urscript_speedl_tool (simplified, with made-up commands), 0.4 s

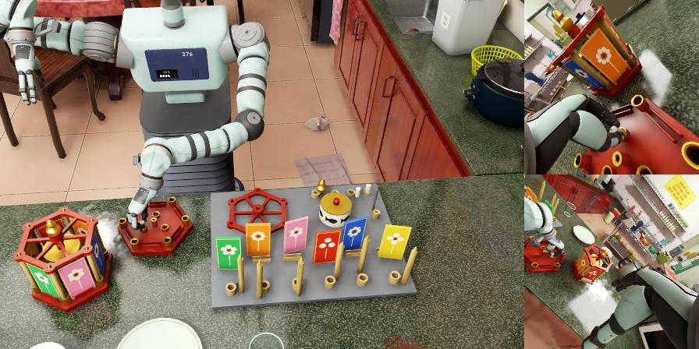R -582 682 1056, 0 100 0, 8 0 -100, 81, tips 13 -10 103, 18 89 104, 3 90 105. L -327 986 870, -1 100 5, 45 -4 89, 7, tips 14 -31 104, 18 -50 103, 3 -50 102. Base. Camera 1036, 0 68 73, 100 0 0

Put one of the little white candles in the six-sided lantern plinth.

right: speedl(in_tool([0.000, 0.000, 0.000, 0.00, 0.00, 0.00]), a=5)
right: rq_move(0)
right: set_thumb([0.000, 0.000, 0.000])
right: set_index([0.000, 0.000, 0.000])
right: set_middle([0.000, 0.000, 0.000])
left: speedl(in_tool([0.000, 0.000, 0.000, 0.00, 0.00, 0.00]), a=5)
left: rq_move(225)
left: set_thumb([0.000, 0.021, 0.005])
left: set_index([0.001, -0.010, 0.002])
left: set_middle([-0.001, -0.009, 0.002])
set_base([0.000, 0.000, 0.000])
